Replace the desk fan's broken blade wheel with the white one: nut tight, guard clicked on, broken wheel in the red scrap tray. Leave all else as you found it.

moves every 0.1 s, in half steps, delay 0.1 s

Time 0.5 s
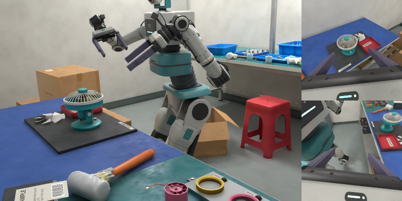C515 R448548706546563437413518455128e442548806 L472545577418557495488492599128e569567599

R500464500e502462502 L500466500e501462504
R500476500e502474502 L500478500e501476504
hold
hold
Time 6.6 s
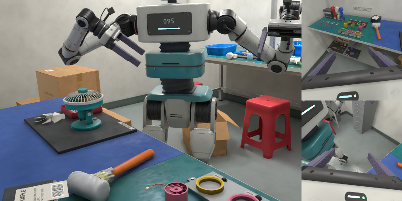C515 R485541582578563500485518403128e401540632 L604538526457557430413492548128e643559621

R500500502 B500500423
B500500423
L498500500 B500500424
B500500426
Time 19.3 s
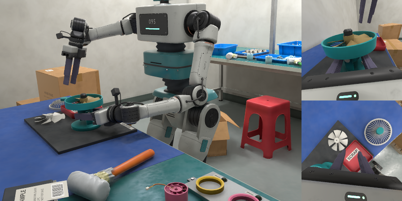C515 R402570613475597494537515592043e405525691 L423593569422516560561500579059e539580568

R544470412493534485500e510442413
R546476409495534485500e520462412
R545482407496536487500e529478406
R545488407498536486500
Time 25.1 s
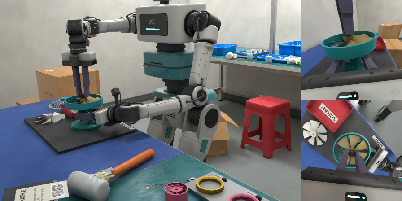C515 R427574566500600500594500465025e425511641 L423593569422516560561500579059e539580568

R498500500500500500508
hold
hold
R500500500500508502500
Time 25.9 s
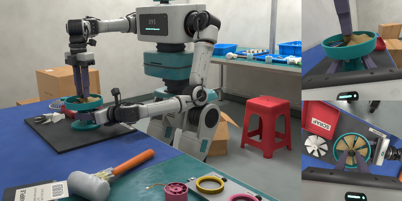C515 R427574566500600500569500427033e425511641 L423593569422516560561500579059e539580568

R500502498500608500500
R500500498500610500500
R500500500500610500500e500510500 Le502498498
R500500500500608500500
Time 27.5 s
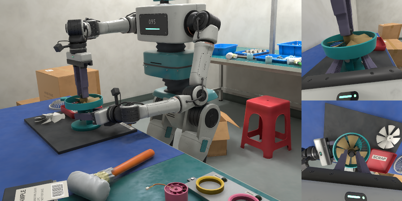C515 R427574566500600500446500584033e426513640 L423593569422516560561500579059e539580568

R500500500500608500500
R500500500500608500500e502512498
R500500500500610502500
R500502500500602502500
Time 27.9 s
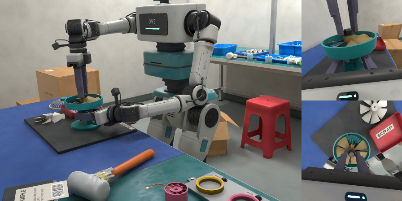C515 R427574566500600500527500596033e426514640 L423593569422516560561500579059e539580568

R500502500500562500500
hold
R500500500500504500500
R500500500500500500467
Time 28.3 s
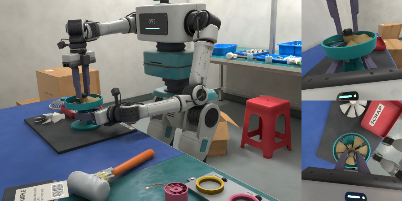C515 R427574566500600500561500579033e426515640 L423593569422516560561500579059e539579568

hold
hold
hold
hold
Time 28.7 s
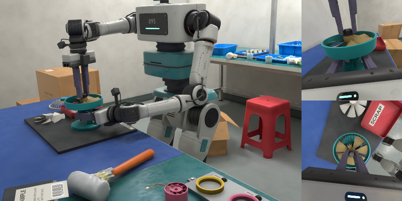C515 R427574566500600500561500579025e426515640 L423593569422516560561500579059e539579568

hold
R500500500500492500500
R500500500500454500500
R500500500500414500500
R500500500500394500500
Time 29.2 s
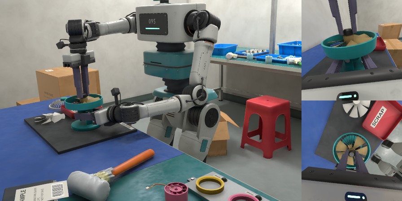C515 R427574566500600500548500588025e426515640 L423593569422516560561500579059e539579568

R500500500500390500500
R500500500502392500500
R500500500502392500500
R500500500500390500500
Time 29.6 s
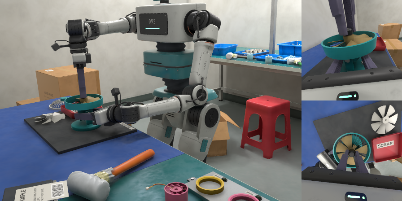C515 R427574566500600500469500595025e426514640 L423593569422516560561500579059e539579568

R500500500502390500500
R500500500502392500500
R500500500500392500500
R498500500500390500500
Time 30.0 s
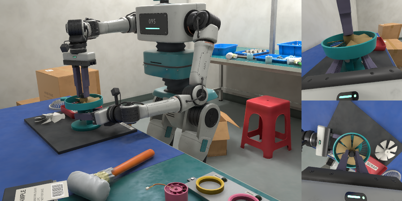C515 R427574566500600500409500541025e426513640 L423593569422516560561500579059e539579568

R498500500502390500500
R498500500500392500500
R498500500500392500500
R498500500500390500500
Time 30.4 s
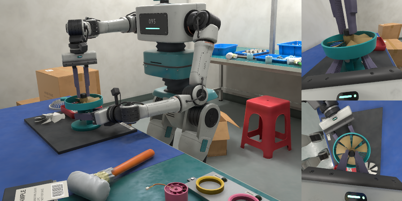C515 R427574566500600500408500460025e425512640 L423593569422516560561500579059e539579568

R498500500500390500500
R498500500502392500500
R498500500502392500500
R498500500500390500500
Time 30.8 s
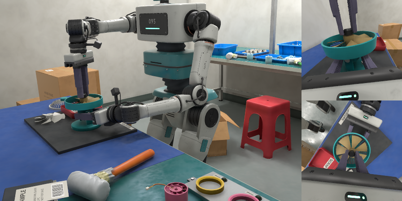C515 R427574566500600500468500405025e425511640 L423593569422516560561499579059e539579568

R498500500500390500500
R498500500502392500500
R498500500502392500500
R498500500500390500500
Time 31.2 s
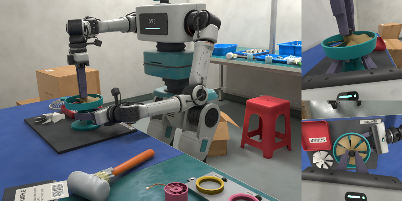C515 R427574566500600500549500413025e425511641 L423593569422516560561499579059e539579568

R498500500500398500500
R498500500502438500500
hold
R498500498500496500500
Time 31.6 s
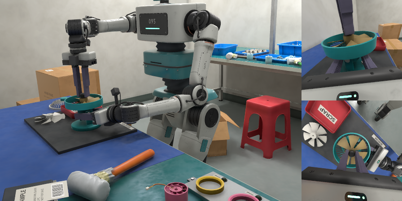C515 R427574566501600500593500463025e425510641 L423593569422516560561500579059e539579568

hold
hold
R500500500500502502510
R500500500500502502508
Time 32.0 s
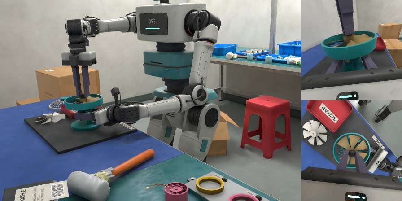C515 R427574566501600500594499465025e425510640 L423593569422516560561499579059e539579568

hold
hold
R500500500500508500500
R500500500500546500500
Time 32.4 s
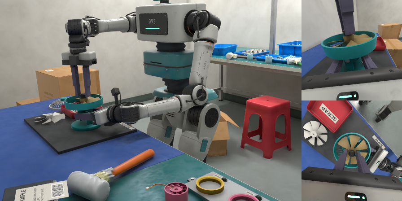C515 R427574566500600500593500464035e425510641 L423593569422516560561500579059e539579568

R500500500500588500500
R500502498500606500500
R500502498500608500500e500508498
R500500500500608500500
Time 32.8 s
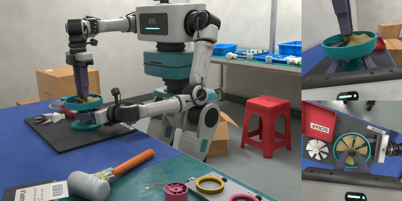C515 R427574566500600500561500420033e425510640 L423593569422516560561500579059e539579568

R500500500500608500500
R500500500500610500500
R500500500500610500500
R500500500500608500500
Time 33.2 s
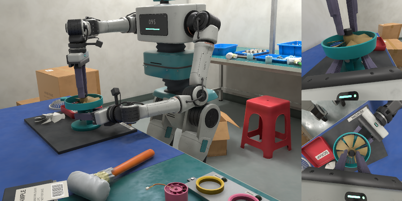C515 R427574566500600500482500402033e425511640 L423593569422516560561500579059e539580568

R500500500500608500500
R500502500500608500500
R500502500500610502500
R500500498500610502500
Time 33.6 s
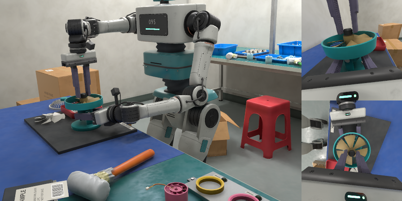C515 R427574566500600500415500447033e425512640 L423593569422516560561500579059e539580568

R500500498500608500500
R500500500500608500500e500510500 Le500498500
R500500500500610500500
R500500500500610500500
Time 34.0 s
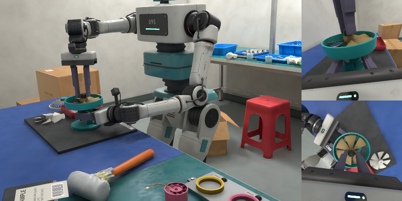C515 R427574566500600500404500527033e426512640 L423593569422516560561500579059e539580568

R500500500500608500500
R500500500500608502500
R500502500500608502500
R500502500500608500500
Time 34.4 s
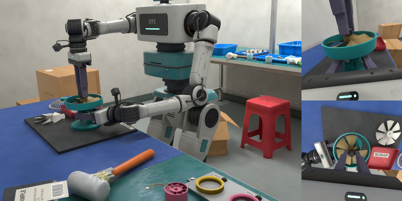C515 R427574566500600500456500590033e426513640 L423593569422516560561500579059e539580568

R498500500500610500500
R498500500500610500500
R500500500500602500500
R500500500500562500500
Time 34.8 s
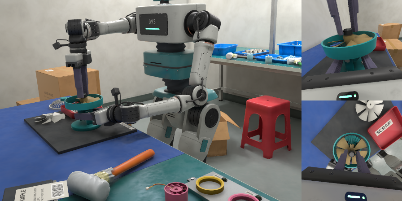C515 R427574566500600500537500593033e426514640 L423593569422516560561500579059e539580568

R500500500500520500500
hold
R500500498500500500467
hold
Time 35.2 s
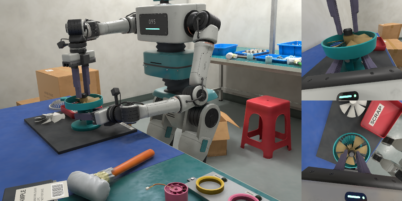C515 R427574566500600500561500579033e425514640 L423593569422516560561500579059e539580568

R500500500
hold
hold
hold
R500500500500492500500
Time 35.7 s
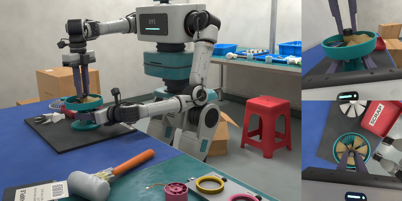C515 R427574566500600500561500579025e426514640 L423593569422516560561500579059e539580568

R500500500500454500500
R500500500500412500500
R500500500500394500500
R500500500500392500500
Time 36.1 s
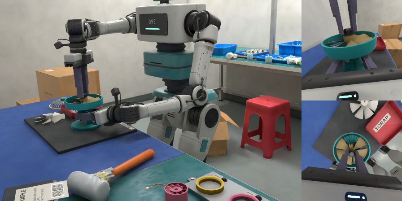C515 R427574566500600500530500595025e426514640 L423593569422516560561500579059e539580568

R500500500500392500500
R500500500500392500500
R500500500500390500500
R498500500502390500500
